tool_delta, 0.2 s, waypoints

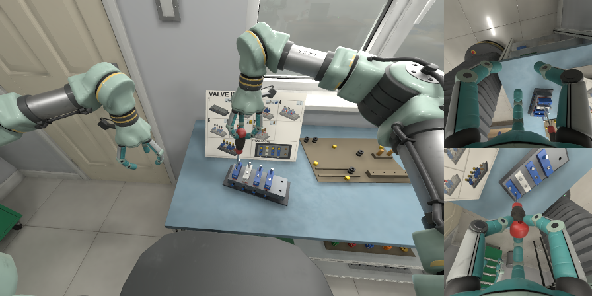R 62 357 410, -6 100 -7, 3 -7 -100, 20, tips 0 -17 145, 16 9 146, -16 10 145. L -238 412 353, 0 100 1, -24 0 97, 63, tips 0 39 147, 34 -20 147, -34 -20 146. Base. Head 5 46. Camera 1392, 0 72 69, 100 0 0

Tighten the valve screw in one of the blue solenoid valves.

R501502502506495571485t500512494i482492490m521491488 L500500500i500500500m500500500 B500500500
